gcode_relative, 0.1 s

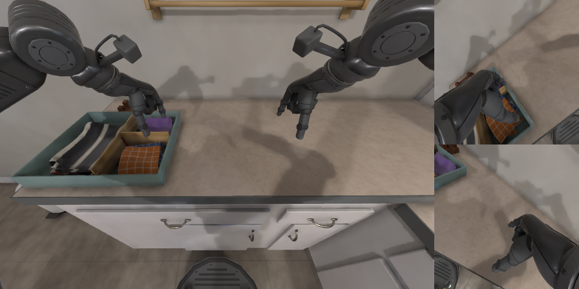R 404 -186 217, -9 8 -99, 99 8 -9, 69, tips 15 -11 123, 15 103 124, 6 44 74, -10 40 66, -21 39 60. L 421 171 204, -9 -15 -98, -98 18 6, 52, tips 15 -1 125, 15 -93 126, 6 -43 74, -10 -40 66, -21 -39 59. Base. Head 0 42. Camera 90 0 435, 72 0 -69, 0 -100 0

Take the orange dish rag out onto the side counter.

T2 G91 G1 X-1.0 Y5.1 Z-4.4 A-0.8 B-0.3 C-1.1 S52.9
T2 M100 (thumb) 0.1 -5.8 -0.5
T2 M100 (index) 0.0 6.1 -0.6
